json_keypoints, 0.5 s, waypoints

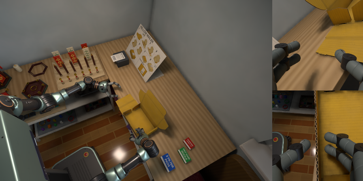R 579 -86 48, 1 66 -75, 100 -2 0, 22, tips 0 -20 145, 12 19 146, -12 19 147. L 642 257 66, 69 -69 -22, -67 -50 -55, 57, tips 0 37 145, 12 -37 146, -12 -37 146. Base. Camera 406 -283 1082, 31 40 -86, 83 -56 4
{"right": {"points": [577.3, -165.0, 138.3, 557.5, -85.2, 48.3, 599.7, -86.1, 48.2], "thumb": [0.0, -20.3, 145.1], "index": [11.5, 19.0, 146.5], "middle": [-11.5, 19.1, 146.6]}, "left": {"points": [559.3, 339.9, 92.7, 616.7, 238.2, 45.4, 668.1, 276.5, 87.6], "thumb": [0.0, 37.4, 145.2], "index": [11.5, -36.5, 146.4], "middle": [-11.5, -36.5, 146.3]}, "base": [0.0, 0.0, 0.000]}

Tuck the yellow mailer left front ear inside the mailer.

{"right": {"points": [577.9, -146.9, 117.5, 560.0, -67.3, 27.4, 599.1, -68.1, 27.3], "thumb": [0.0, -18.8, 145.4], "index": [11.5, 17.2, 146.5], "middle": [-11.5, 17.1, 146.6]}, "left": {"points": [559.3, 339.8, 92.8, 616.5, 237.9, 45.3, 668.2, 276.5, 87.8], "thumb": [0.0, 37.7, 145.2], "index": [11.5, -36.9, 146.5], "middle": [-11.5, -36.9, 146.3]}}
